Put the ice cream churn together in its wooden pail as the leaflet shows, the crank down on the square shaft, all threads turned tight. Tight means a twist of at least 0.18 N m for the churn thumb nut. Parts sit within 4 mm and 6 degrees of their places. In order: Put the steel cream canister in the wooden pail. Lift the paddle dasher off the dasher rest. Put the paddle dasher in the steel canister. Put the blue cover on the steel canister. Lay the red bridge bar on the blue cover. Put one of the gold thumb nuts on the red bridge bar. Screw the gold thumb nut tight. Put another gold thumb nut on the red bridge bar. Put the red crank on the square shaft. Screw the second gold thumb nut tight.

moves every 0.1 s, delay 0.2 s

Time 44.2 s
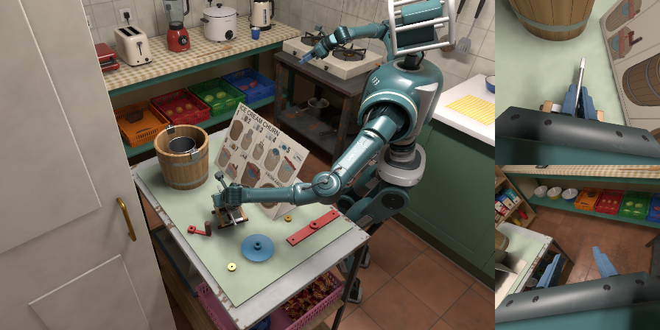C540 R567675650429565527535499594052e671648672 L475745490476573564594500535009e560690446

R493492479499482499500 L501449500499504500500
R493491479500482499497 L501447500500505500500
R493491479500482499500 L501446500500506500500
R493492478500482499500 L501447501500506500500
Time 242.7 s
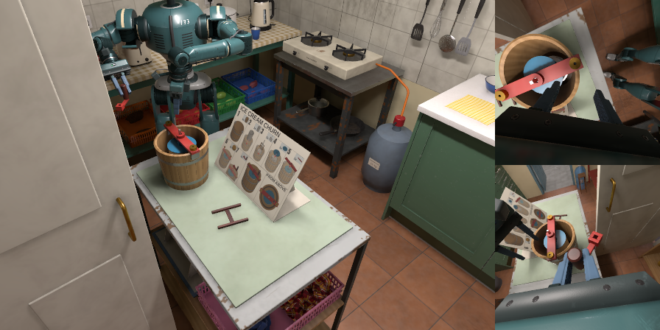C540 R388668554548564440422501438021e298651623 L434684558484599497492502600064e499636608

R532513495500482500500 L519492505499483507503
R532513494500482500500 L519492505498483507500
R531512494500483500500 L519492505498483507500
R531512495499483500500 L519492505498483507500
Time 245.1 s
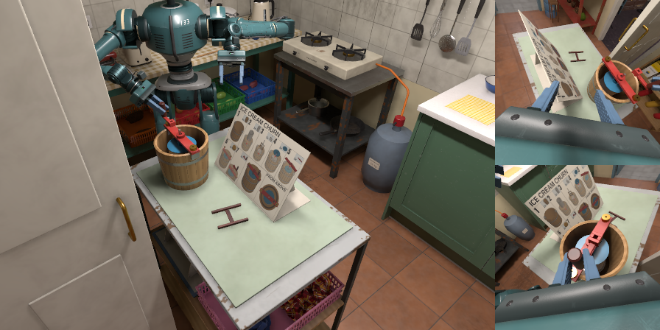C540 R421681548575563482476501403021e322661605 L487663570501566425400500499067e545638656

L503499501
L502500501500499500500
hold
hold
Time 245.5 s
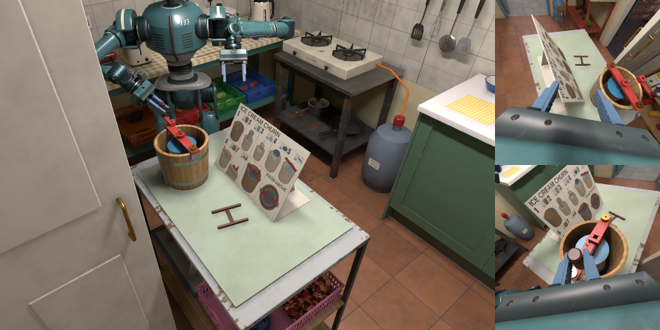C540 R421681548575563481476500403021e322661605 L490662571505564424400500493067e546639657

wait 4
R503501500
R506503500500501500500
R510506500
R513507500501501501500
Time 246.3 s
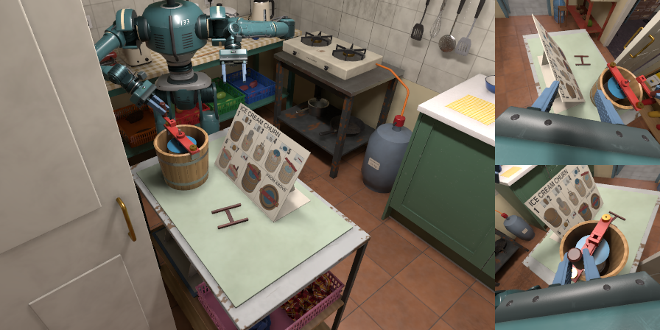C540 R422681548575563481476500403021e323661605 L490662571506564424400500493067e546639657

R511507500501502501500
R509505500
R505503500
R503501500
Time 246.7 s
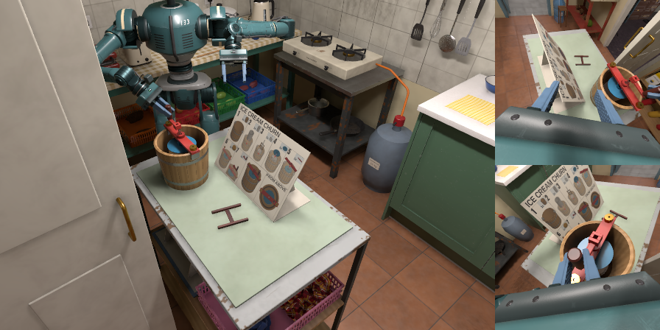C540 R427684548574564480473501404021e326661603 L490662571506564424400500493067e546639657

hold
R501500500501500500500
hold
hold
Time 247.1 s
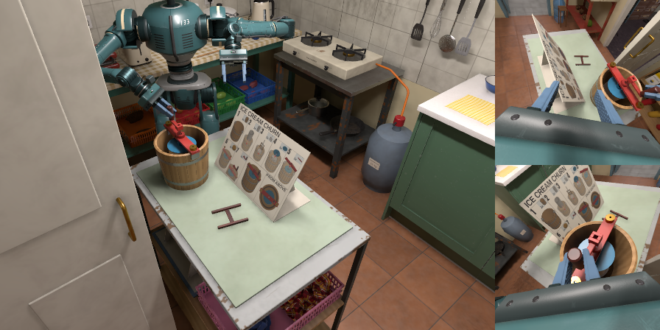C540 R428685548574564480473501404021e327662603 L490662571506564424400500493067e546639657

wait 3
R500501500
R499502500
R499504500499500500500
R500505500
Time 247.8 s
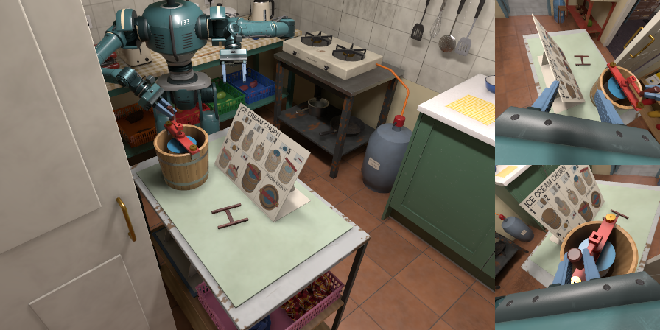C540 R428685548574564481473502404021e327662603 L490662571506564424400500493067e546639657

R500505500
R500505500
R500506500
R500506500500499500500
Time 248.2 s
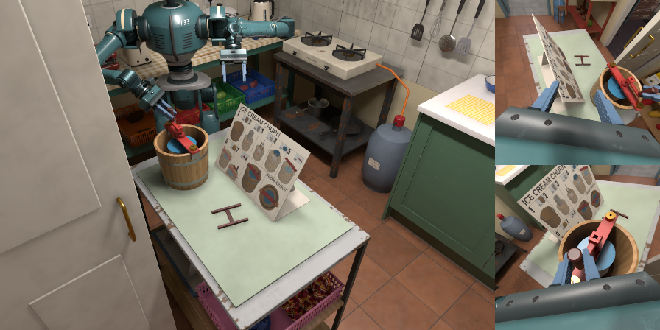C540 R428687548574564480473501404021e327663603 L490662571506564424400500493067e546639657

R500505500
R500504500500499500500
R500505500
R500504500
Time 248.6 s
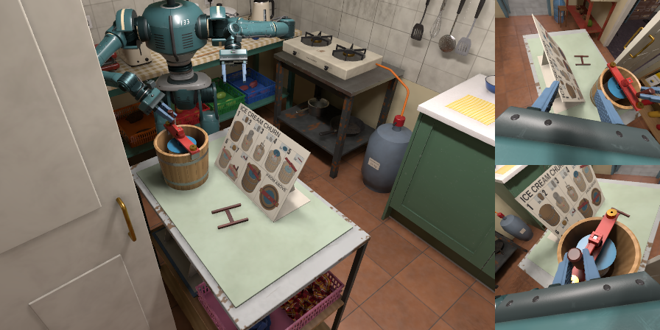C540 R428690548574564481475501403021e328664604 L490662571506564424400500493067e546639657

R500503500
hold
hold
R500502500501500501519
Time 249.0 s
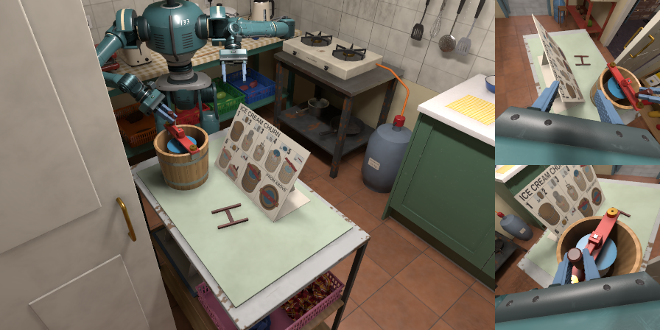C540 R428691548575564481475501403021e327665604 L490662571506564424400500493067e546639657

hold
hold
hold
hold
